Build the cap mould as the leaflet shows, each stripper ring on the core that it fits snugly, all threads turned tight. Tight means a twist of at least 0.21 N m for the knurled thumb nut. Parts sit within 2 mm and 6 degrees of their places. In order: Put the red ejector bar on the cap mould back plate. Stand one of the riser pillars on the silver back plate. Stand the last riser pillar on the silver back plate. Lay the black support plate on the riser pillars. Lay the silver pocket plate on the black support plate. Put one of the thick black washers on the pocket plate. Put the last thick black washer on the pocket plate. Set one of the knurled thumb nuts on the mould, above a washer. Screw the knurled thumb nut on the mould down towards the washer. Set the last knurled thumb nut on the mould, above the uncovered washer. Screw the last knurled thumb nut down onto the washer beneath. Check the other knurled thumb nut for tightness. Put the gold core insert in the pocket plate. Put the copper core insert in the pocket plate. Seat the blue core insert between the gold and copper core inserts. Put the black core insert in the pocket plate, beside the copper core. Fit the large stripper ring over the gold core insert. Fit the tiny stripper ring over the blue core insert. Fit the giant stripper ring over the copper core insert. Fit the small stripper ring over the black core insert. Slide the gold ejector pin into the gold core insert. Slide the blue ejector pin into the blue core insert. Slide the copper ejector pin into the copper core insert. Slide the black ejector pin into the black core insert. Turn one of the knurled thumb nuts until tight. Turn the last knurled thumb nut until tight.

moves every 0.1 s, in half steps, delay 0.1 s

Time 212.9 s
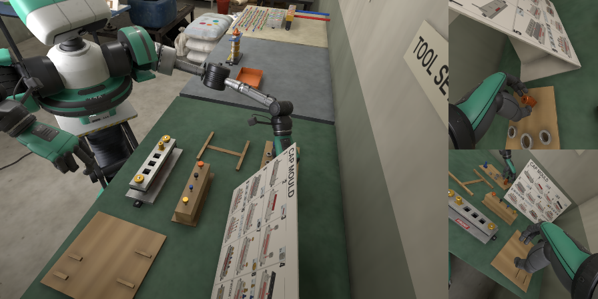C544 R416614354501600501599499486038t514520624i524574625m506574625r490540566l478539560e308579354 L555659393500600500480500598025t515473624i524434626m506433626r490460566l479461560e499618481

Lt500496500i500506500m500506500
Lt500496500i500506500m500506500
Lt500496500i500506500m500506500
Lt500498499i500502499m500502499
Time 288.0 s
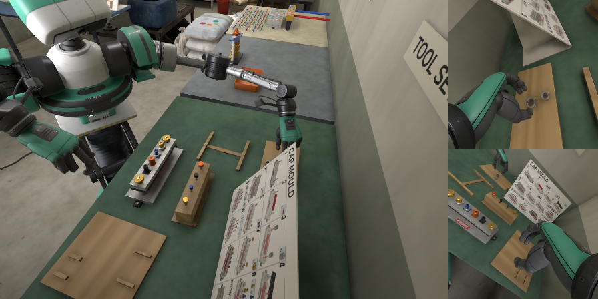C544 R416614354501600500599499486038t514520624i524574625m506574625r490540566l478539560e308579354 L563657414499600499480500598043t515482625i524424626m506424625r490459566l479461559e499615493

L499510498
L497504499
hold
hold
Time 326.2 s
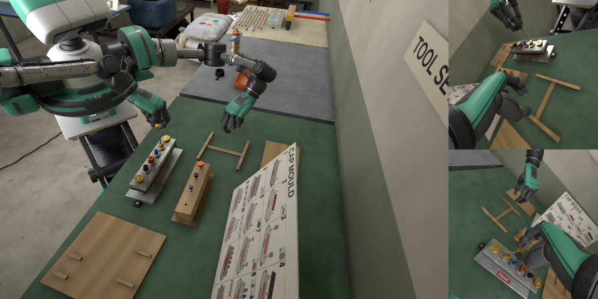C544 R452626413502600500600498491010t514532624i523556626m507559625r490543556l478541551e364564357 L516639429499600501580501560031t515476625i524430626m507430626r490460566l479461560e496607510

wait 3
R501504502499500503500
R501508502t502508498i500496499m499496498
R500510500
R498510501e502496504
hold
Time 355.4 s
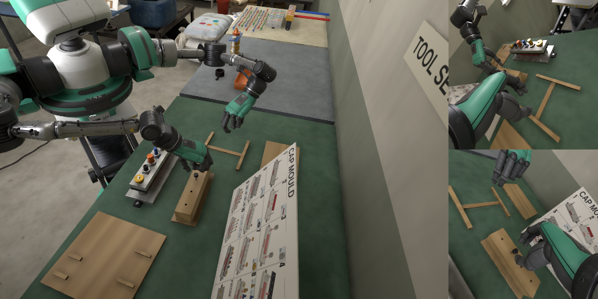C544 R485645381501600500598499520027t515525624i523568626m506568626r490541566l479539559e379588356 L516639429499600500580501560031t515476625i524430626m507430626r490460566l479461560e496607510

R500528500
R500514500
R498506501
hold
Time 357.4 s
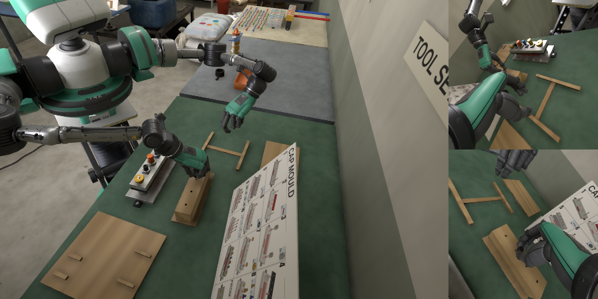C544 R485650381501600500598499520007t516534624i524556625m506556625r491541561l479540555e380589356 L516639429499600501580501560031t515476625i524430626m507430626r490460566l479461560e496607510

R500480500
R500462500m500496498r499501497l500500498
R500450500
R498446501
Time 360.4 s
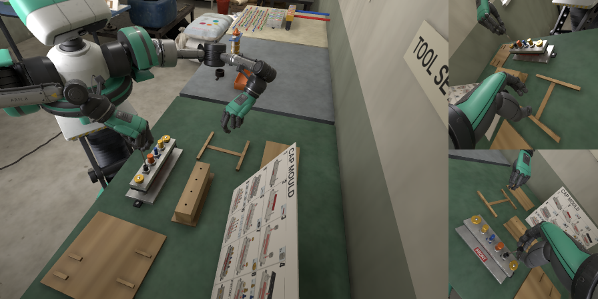C544 R444626386501600500600499509007t516534624i524556625m506556625r490543556l478542551e341573349 L516639429499600501580501560031t515476625i524430626m507430626r490460566l479461560e496608510

Rt499508498m500496499
hold
hold
hold
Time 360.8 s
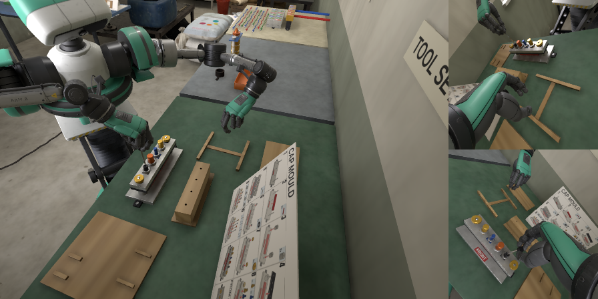C544 R444626386501600500600499509007t515534624i524556625m507556626r490543556l478542551e341573349 L516639429499600501580501560031t515476625i524430626m507430626r490460566l479461560e496608510

R500504500
R499508498
R499508498498500501500
R500508500
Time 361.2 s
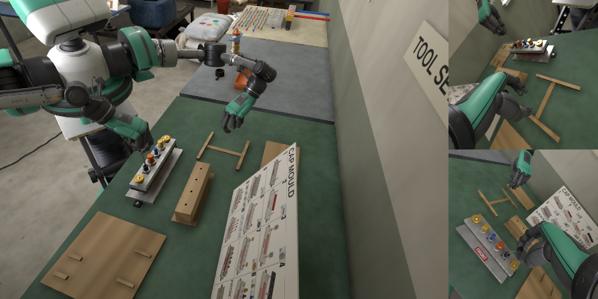C544 R444627385501600500600499509007t515534624i524556625m507556626r490543556l478542551e342573348 L516639429499600501580501560031t515476625i524430626m507430626r490460566l479461560e496608510

hold
R498504501
hold
hold
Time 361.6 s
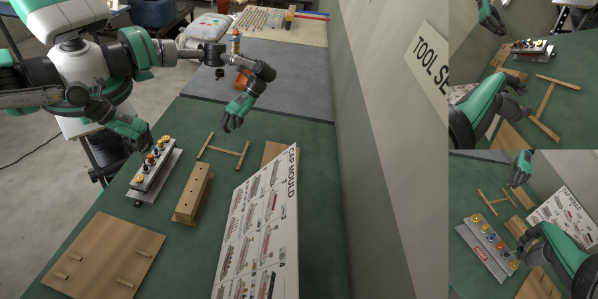C544 R444627386501600499600499509007t515534624i524556625m507556626r490543556l478542551e342573348 L516639429499600501580501560031t515476625i524430626m507430626r490460566l479461560e496608510

hold
hold
hold
hold
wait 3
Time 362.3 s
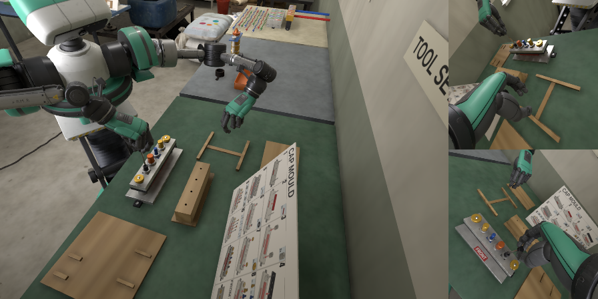C544 R444627386501600499600499509007t515534624i524556625m507556626r490543556l478542551e342573348 L516639429499600501580501560031t515476625i524430626m507430626r490460566l479461560e496608510

hold
Rt501509498m500496498
hold
hold
hold
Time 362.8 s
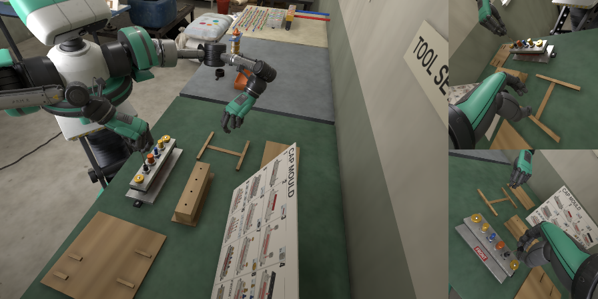C544 R444627386501600499600499509007t515534624i524556625m507556626r490543556l478542551e342573348 L516639429499600501580501560031t515476625i524430626m507430626r490460566l479461560e496608510

hold
hold
hold
hold
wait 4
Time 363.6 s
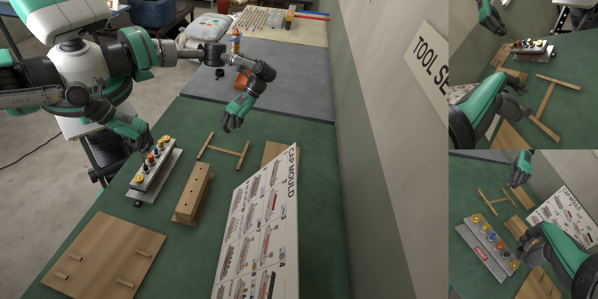C544 R444627386501600499600499509007t515534624i524556625m507556626r490543556l478542551e342573348 L516639429499600501580501560031t515476625i524430626m507430626r490460566l479461560e496608510

hold
hold
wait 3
Rt502509497i499497499
hold
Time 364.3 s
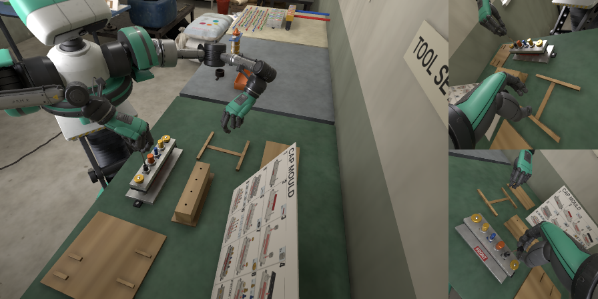C544 R444627386501600499600499509007t515534624i524556625m507556626r490543556l478542551e342573348 L516639429499600501580501560031t515476625i524430626m507430626r490460566l479461560e496608510

hold
hold
hold
hold
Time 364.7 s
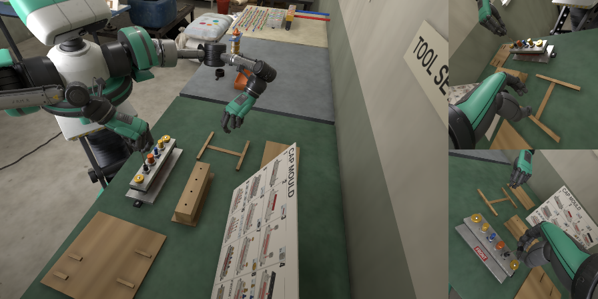C544 R444627386501600499600499509007t516534624i524557625m507556626r490543556l478542551e342573348 L516639429499600501580501560031t515476625i524430626m507430626r490460566l479461560e496608510

hold
hold
hold
hold
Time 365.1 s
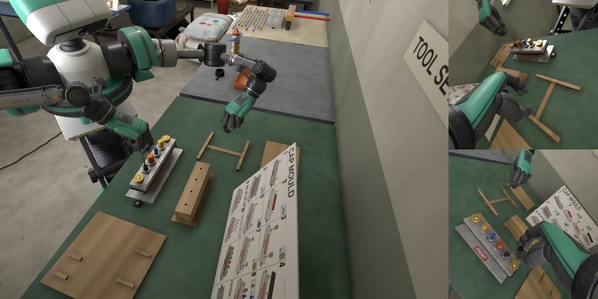C544 R444627386501600499600499509007t516534624i524557625m507556626r490543556l478542551e342573348 L516639429499600501580501560031t515476625i524430626m507430626r490460566l479461560e496608510

hold
hold
hold
hold
hold
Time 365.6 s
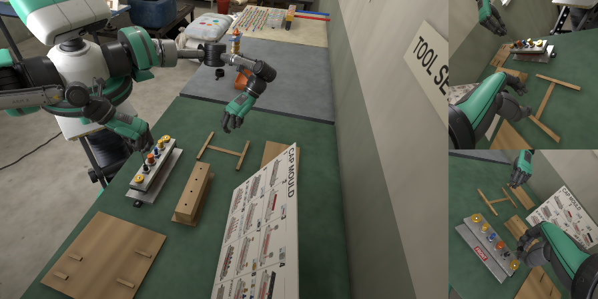C544 R444627386501600499600499509007t516534624i524557625m507556626r490543556l478542551e342573348 L516639429499600501580501560031t515476625i524430626m507430626r490460566l479461560e496608510

hold
hold
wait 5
R502494499t500509497
R508488498
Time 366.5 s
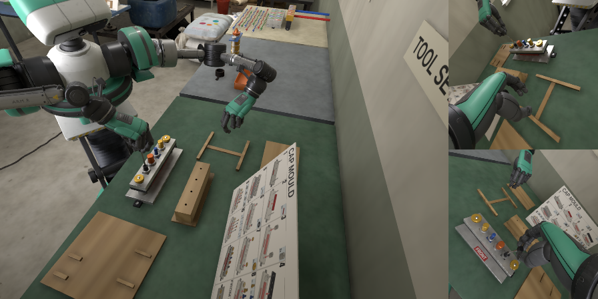C544 R444627386501600500600499509007t516534624i524557625m507556626r490543556l478542551e342573348 L516639429499600501580501560031t515476625i524430626m507430626r490460566l479461560e496608510

R519486497
R523490498499500503500
R521494498
R517496498498500501500
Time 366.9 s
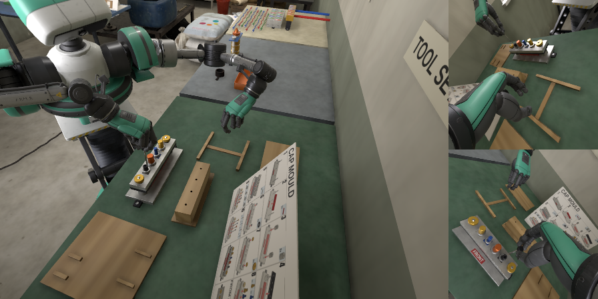C544 R448625385499600499600501509007t516535624i524557625m507556626r490543556l478542551e346572349 L516639429499600501580501560031t515476625i524430626m507430626r490460566l479461560e496608510

R510498497
R504498498t499508498
hold
R501500502
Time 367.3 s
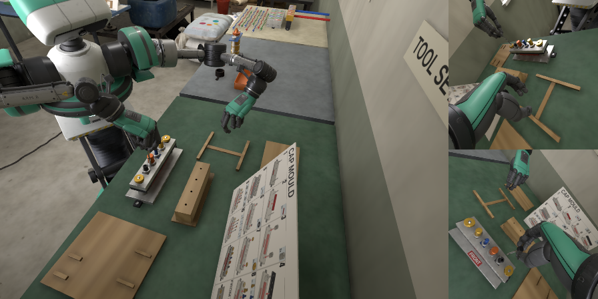C544 R450625385499600499600501509007t516534624i524557625m507556626r490543556l478542551e348572349 L516639429499600501580501560031t515476625i524430626m507430626r490460566l479461560e496608510

hold
R500500500
hold
hold
hold
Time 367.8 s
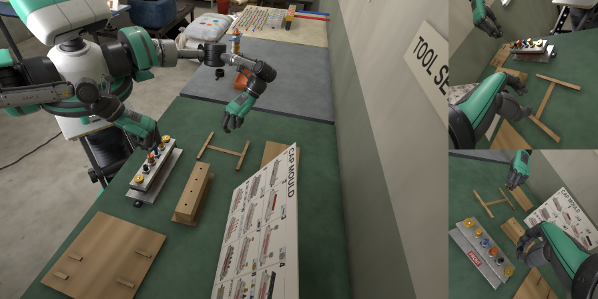C544 R450625385499600499600501509007t516534624i524557625m507556626r490543556l478542551e348572349 L516639429499600501580501560031t515476625i524430626m507430626r490460566l479461560e496608510

R486502503499500498500e485494501
R473504504498500496500
R471502505500500496500
R478504504500500496500
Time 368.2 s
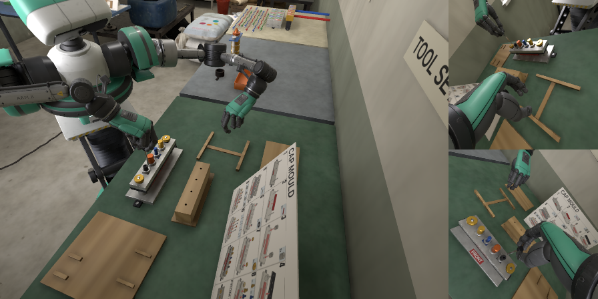C544 R446625385502600498600498509007t516534624i524557625m507556626r490543556l478542551e343572349 L516639429499600500580501560031t515476625i524430626m507430626r490460566l479461560e496608510

R487502502
R494502501
hold
hold
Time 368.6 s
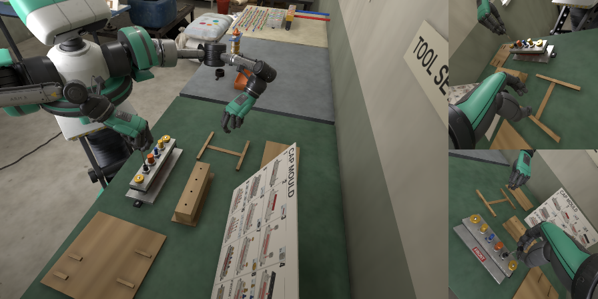C544 R444626386503600498600497509007t516534624i524557625m507556626r490543556l478542551e341572349 L516639429499600501580501560031t515476625i524430626m507430626r490460566l479461560e496608510

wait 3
R500502500
R497506499
R497510499
R500510500
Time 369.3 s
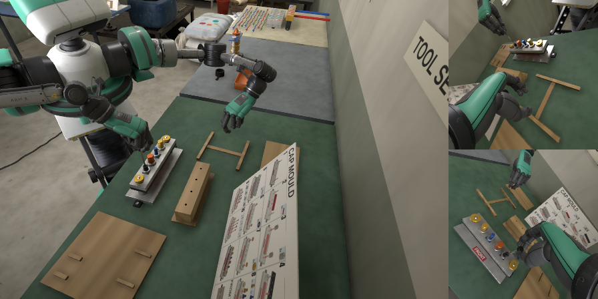C544 R444627385503600498600497509007t516534624i524557625m507556626r490543556l478542551e341573348 L516639429499600501580501560031t515476625i524430626m507430626r490460566l479461560e496608510

hold
hold
hold
R498516501
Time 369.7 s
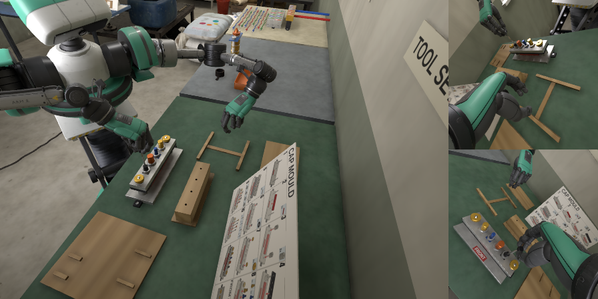C544 R444628385503600498600497509007t516534624i524557625m507556626r490543556l478542551e341573348 L516639429499600501580501560031t515476625i524430626m507430626r490460566l479461560e496608510

R497534499
R497542499
R497544499e505510497
R498544501
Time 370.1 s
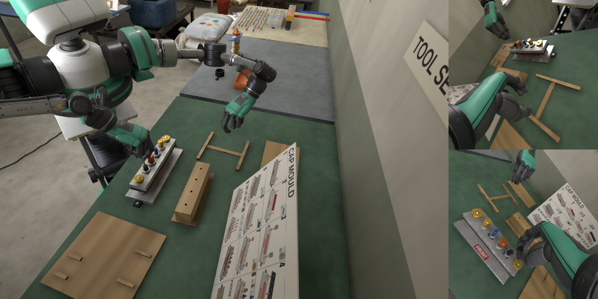C544 R443636385503600498600497509007t516534624i524557625m507556626r490543556l478542551e342576347 L516639429499600501580501560031t515476625i524430626m507430626r490460566l479461560e496607510

R498542501
R500534500
R500524500
R499512498
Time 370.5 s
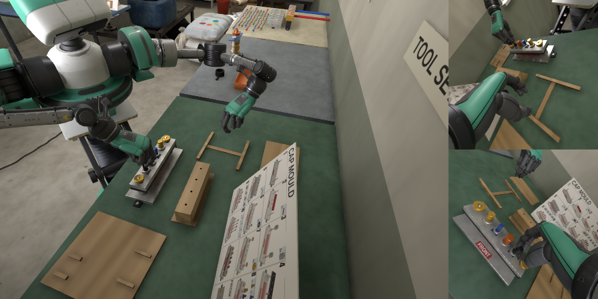C544 R444644385503600498600497509007t516534624i524557625m507556626r490543556l478542551e343579347 L516639429499600501580501560031t515476625i524430626m507430626r490460566l479461560e496607510

R497504499
hold
hold
hold
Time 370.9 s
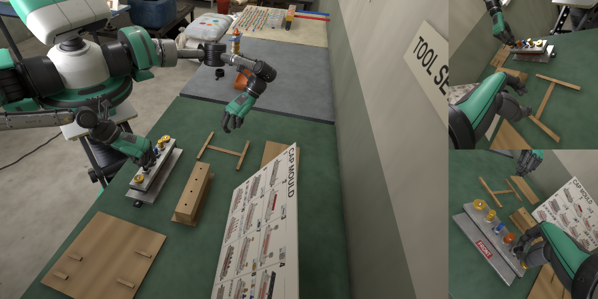C544 R443644385503600498600497509007t516535624i524557625m507556626r490543556l478542551e343579346 L516639429499600501580501560031t515476625i524430626m507430626r490460566l479461560e496607510

hold
hold
hold
hold
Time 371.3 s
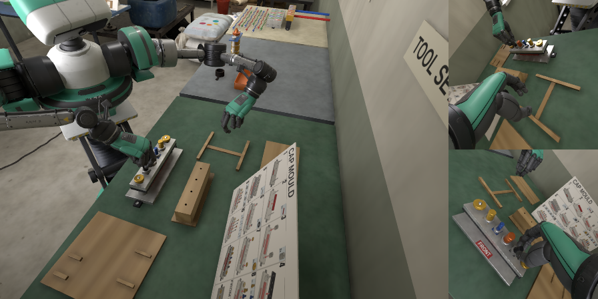C544 R443644385503600498600497509007t516535624i524557625m507557626r490543556l478542551e343579346 L516639429499600501580501560031t515476625i524430626m507430626r490460566l479461560e496607510

hold
hold
hold
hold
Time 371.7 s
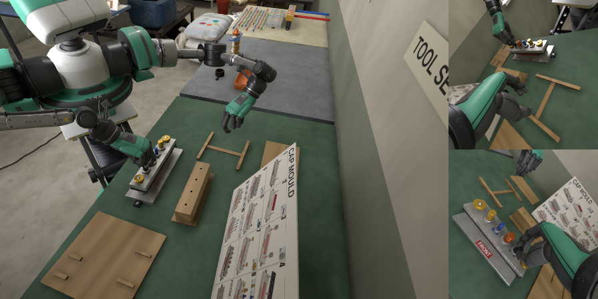C544 R443644385503600498600497509007t516535624i524557625m507557626r490543556l478542551e343579346 L516639429499600501580501560031t515476625i524430626m507430626r490460566l479461560e496607510

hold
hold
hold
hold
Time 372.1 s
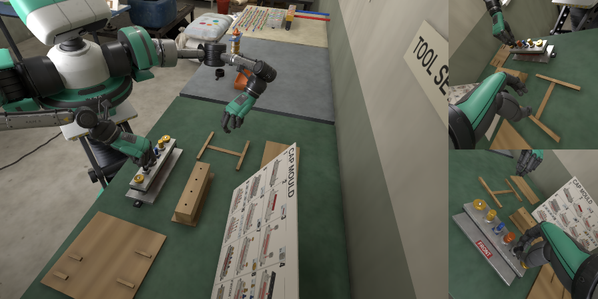C544 R443644385503600498600497509007t516535624i524557625m507557626r490543556l478542551e343579346 L516639429499600501580501560031t515476625i524430626m507430626r490460566l479461560e496607510

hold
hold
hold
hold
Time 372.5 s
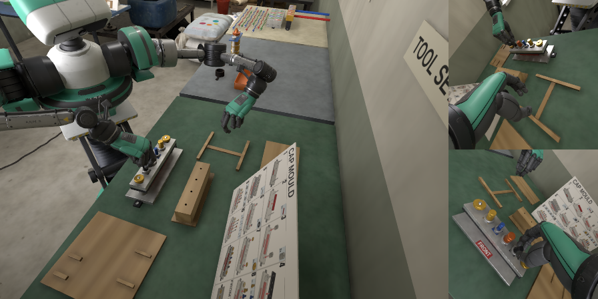C544 R443644385503600498600497509007t516535624i524557625m507557626r490543556l478542551e343579346 L516639429499600501580501560031t515476625i524430626m507430626r490460566l479461560e496607510

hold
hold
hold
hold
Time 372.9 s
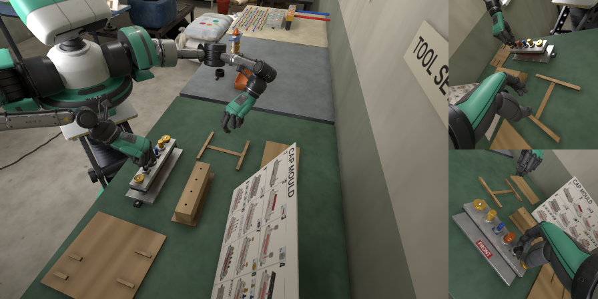C544 R443644385503600498600497509007t516535624i524557625m507557626r490543556l478542551e343579346 L516639429499600501580501560031t515476625i524430626m507430626r490460566l479461560e496607510

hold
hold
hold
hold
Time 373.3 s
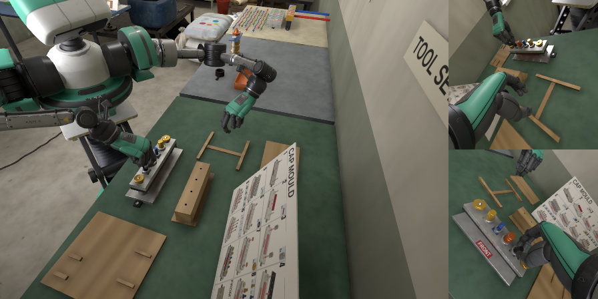C544 R443644385503600498600497509007t516535624i524557625m507557626r490543556l478542551e343579346 L516639429499600501580501560031t515476625i524430626m507430626r490460566l479461560e496607510

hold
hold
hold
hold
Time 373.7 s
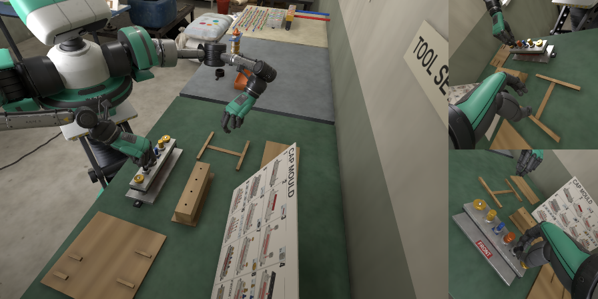C544 R443644385503600498600497509007t516535624i524557625m507557626r490543556l478542551e343579346 L516639429499600501580501560031t515476625i524430626m507430626r490460566l479461560e496607510

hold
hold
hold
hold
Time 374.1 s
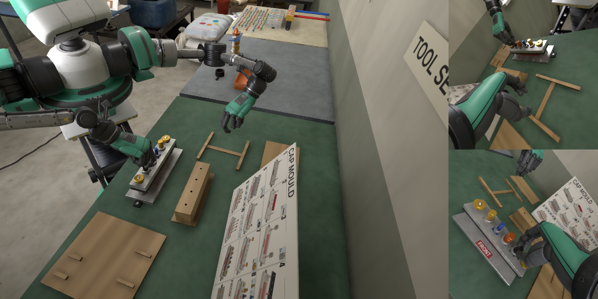C544 R443644385503600498600497509007t516535624i524557625m507557626r490543556l478542551e343579346 L516639429499600501580501560031t515476625i524430626m507430626r490460566l479461560e496607510

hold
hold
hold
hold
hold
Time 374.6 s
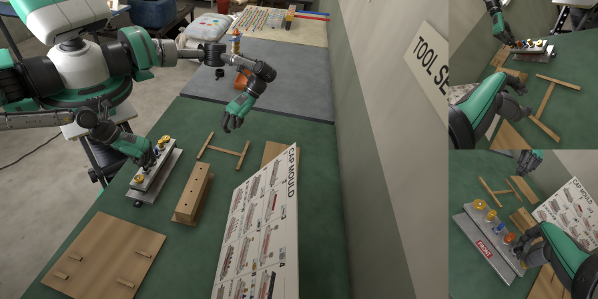C544 R443644385503600498600497509007t516535624i524557625m507557626r490543556l478542551e343579346 L516639429499600501580501560031t515476625i524430626m507430626r490460566l479461560e496607510

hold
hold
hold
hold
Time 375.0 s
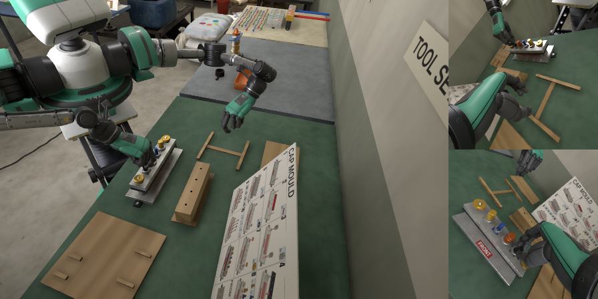C544 R443644385503600498600497509007t516535624i524557625m507557626r490543556l478542551e343579346 L516639429499600501580501560031t515476625i524430626m507430626r490460566l479461560e496607510

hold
Rt499506498i500497499
Rt500502500i500499500m500499500
Rt500499500i500501500m500501500
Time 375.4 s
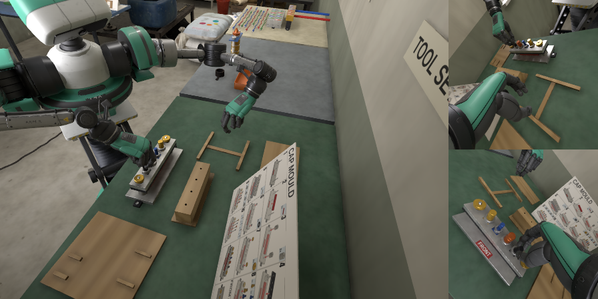C544 R443644385503600498600497509007t515534624i524557625m507557626r490543556l478542551e343579346 L516639429499600501580501560031t515476625i524430626m507430626r490460566l479461560e496607510

Rt500499500i499502500m500502500
Rt500498500m500502500
Rt500497500i500502500m500503500
Rt500495500i500506500m500507500r500499501l500499501
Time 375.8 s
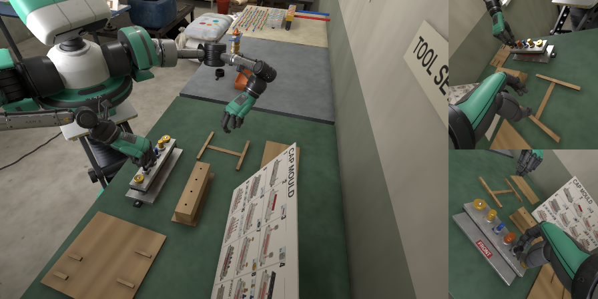C544 R443645385503600498600497509012t515532624i523560626m507559626r490543556l478542551e343579346 L516639429499600501580501560031t515476625i524430626m507430626r490460566l479461560e496607510

Rt500497500i500506500r500497503
Rr500498506l501498505
Ri500501500l501499504
R501496502l501499506
